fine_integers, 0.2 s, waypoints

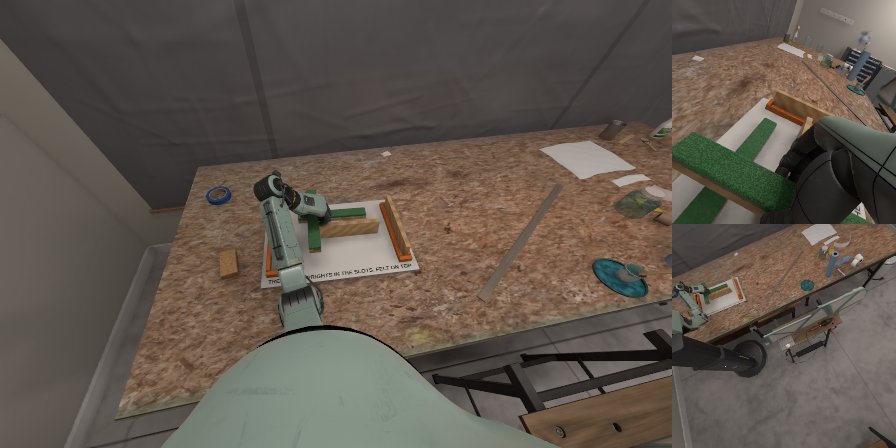R 709 -16 941, 26 0 -97, -1 -100 0, 39, tips 20 19 149, 27 77 150, 5 76 150, -16 76 145. Base. Head -8 50. Camera 106 -11 1604, 63 -9 -77, -14 -99 0
70896,-1605,94090,-31127,114,-4091,3852,2033,1896,14883,2701,7702,14997,545,7614,15047,-1594,7588,14524,0,0,0,-1442,8748

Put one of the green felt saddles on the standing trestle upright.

70571,-6710,94131,-31170,133,-4115,2364,2037,3741,14605,2670,6925,14795,580,6951,14827,-1567,7343,14448,5,0,3,-1457,8729
